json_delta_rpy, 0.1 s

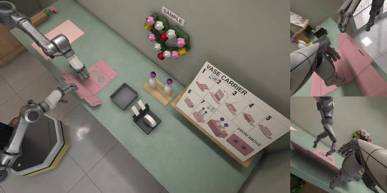R 588 -48 900, 53 28 -80, 71 37 60, 101, tips 9 -7 133, 25 110 135, 7 110 135, -11 110 131. L 667 79 863, -6 -3 -100, -47 88 0, 66, tips 12 -10 133, 25 -91 135, 6 -93 136, -11 -93 131. Base. Camera 857 -641 1930, 13 38 -91, 95 -32 0

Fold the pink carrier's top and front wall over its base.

{"left": {"position": {"x": -18.6, "y": 6.9, "z": 3.3}, "grip": 0.63}, "base": {"forward": -0.1, "left": 0.0, "turn_left": 0.0}}
